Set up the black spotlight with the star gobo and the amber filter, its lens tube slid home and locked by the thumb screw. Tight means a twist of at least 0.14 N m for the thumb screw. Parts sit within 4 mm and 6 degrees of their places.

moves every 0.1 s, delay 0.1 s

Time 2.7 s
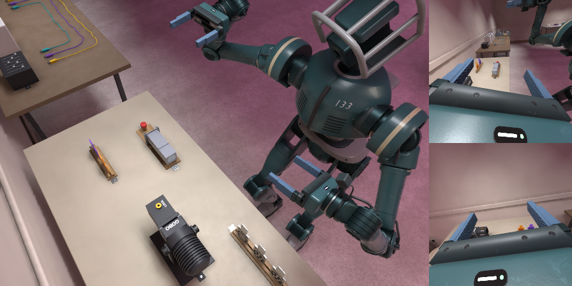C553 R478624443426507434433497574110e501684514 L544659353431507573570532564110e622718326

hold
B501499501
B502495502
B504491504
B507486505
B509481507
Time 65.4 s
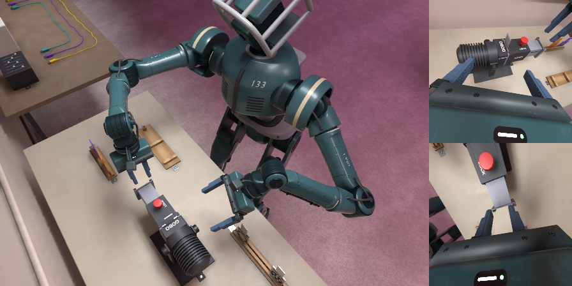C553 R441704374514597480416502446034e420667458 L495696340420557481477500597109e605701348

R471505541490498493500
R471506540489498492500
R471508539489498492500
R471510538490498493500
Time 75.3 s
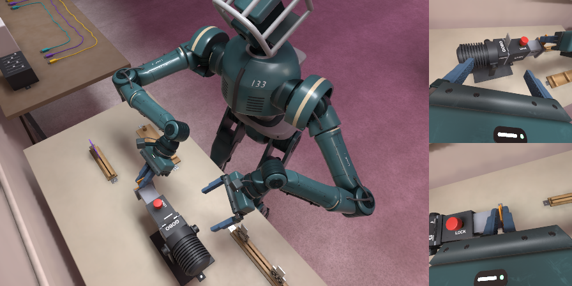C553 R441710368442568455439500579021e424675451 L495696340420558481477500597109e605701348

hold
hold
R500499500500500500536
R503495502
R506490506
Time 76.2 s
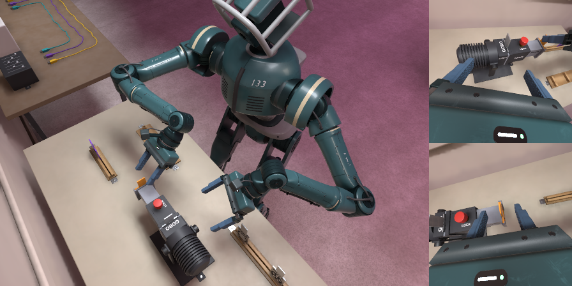C553 R446702373442567454438500578064e423668451 L495696340420557481477500597109e605701348

R515479525498498503537e500464507
R513484522498498503500e502465507
R509489516e504474504
R506493510500500501500e503484502
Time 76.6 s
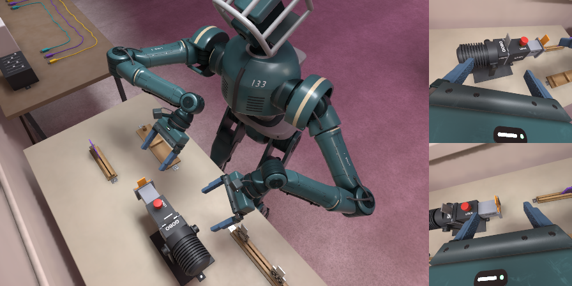C553 R453693384440562450436500577104e424650454 L495696340420557481477500597109e605701348

Re501492501
R501500501500500500500
hold
hold
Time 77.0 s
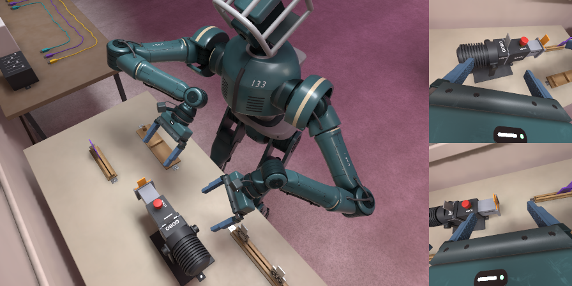C553 R454692386440562450436500577110e424648454 L495696340420557481477500597109e605701348

hold
hold
hold
hold
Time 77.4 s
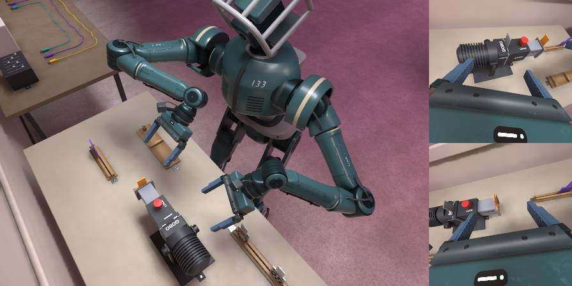C553 R454692386440562450436500577110e424649454 L495696340420557481477500597109e605701348

hold
hold
hold
hold
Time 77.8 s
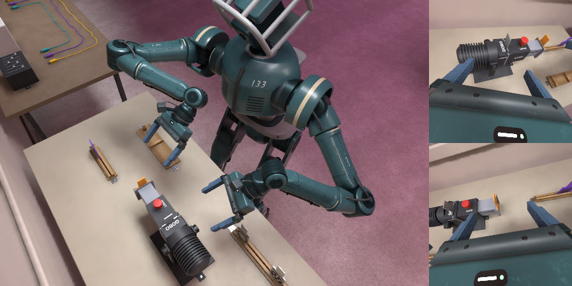C553 R454692386440562450436500577110e424649454 L495696340420557481477500597109e605701348

done
